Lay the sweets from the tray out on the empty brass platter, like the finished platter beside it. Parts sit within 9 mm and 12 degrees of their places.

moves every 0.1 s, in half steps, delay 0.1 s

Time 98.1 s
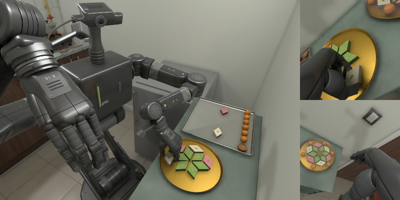C535 R465563309500600500576500435096t515488623i521606624m504606625r487607622l472604602e396573315 L518657372500600500413500549020t515479625i515431626m507456566r490458559l478460554e552608441

L501500503t500502500
L499498502499498497500t500502500i500498500
L498496503494498487500t500503500i500498500
L494490506486500476500t500505500i500493500m500500501r500500501l500500501
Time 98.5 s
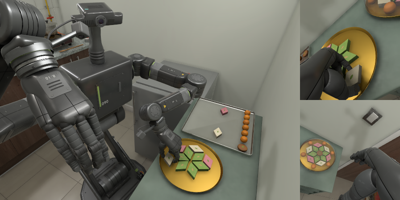C535 R465563309500600500576500435096t515488623i521606624m504606625r487607622l472604602e396573315 L519658372502600499413502548023t515481625i515429626m507456566r490458559l478460554e551609441

L492488509483502469500t500503500m500501504r500500502l500501502e491476476
L494488510483500469500t500501500i500496500m500500506l501502503e490464473
L505494503488500481500t500499500m500500506r500500502l501501503e493470484
L518496492495500493500r500500502l501501503
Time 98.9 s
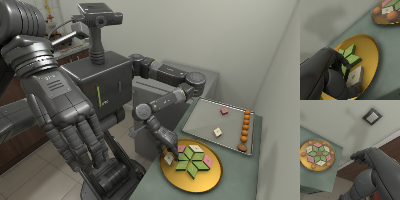C535 R465563309500600500576500435096t515488623i521606624m504606625r487607622l472604602e396573315 L518656372521597488415524547029t515484625i515423626m507456571r490458561l479461556e550605437

L524498486m499501503l500500502
L520498489r500500502l500500502
L510498494
Lr500500502
